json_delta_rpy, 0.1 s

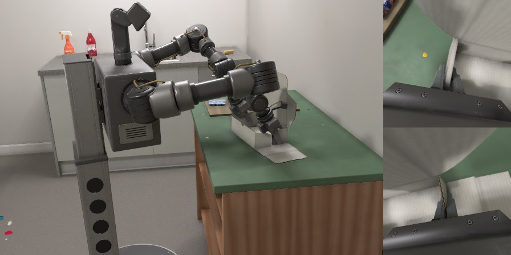R 623 -141 20, 49 0 -87, 1 -100 0, 3. L 598 84 34, 49 5 -87, 2 -100 -5, 15. Base. Camera -153 -1461 652, 28 89 -35, 95 -31 -4

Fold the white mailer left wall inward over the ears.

{"right": {"grip": 0.04}, "left": {"grip": 0.08}}
